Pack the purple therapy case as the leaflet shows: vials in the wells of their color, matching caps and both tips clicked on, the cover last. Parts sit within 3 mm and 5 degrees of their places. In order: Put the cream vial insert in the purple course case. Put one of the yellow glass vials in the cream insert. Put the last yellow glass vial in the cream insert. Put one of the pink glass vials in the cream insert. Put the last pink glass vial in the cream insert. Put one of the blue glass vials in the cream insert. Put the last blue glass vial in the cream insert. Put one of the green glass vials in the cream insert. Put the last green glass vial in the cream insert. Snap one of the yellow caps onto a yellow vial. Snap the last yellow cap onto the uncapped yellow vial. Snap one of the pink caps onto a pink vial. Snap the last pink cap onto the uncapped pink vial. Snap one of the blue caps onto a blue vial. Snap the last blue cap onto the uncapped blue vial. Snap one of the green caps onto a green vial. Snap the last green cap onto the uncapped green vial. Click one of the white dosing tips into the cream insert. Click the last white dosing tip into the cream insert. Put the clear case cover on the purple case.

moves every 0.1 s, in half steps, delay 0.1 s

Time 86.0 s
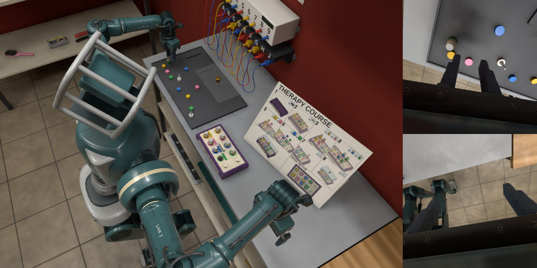C556 R548723320501600500545499411110e488674275 L462762545501600500563499422033e392704517

L484514533
L493508516
hold
hold
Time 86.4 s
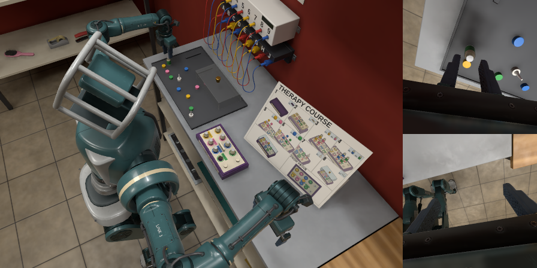C556 R548723320501600500545499411110e488674275 L459765553501600500564500423033e391705517

hold
hold
L500514500
L500530500
L500538498
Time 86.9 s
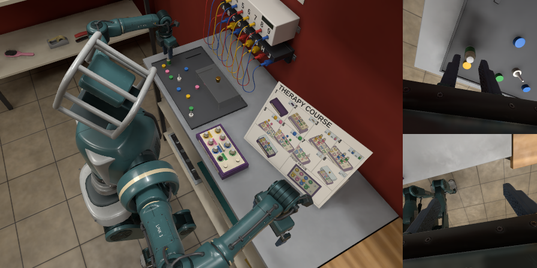C556 R548723320501600500545499411110e488674275 L459767553501600501564500423033e391705517

L500534498500500500494
L500524500
L500512500
L502504500
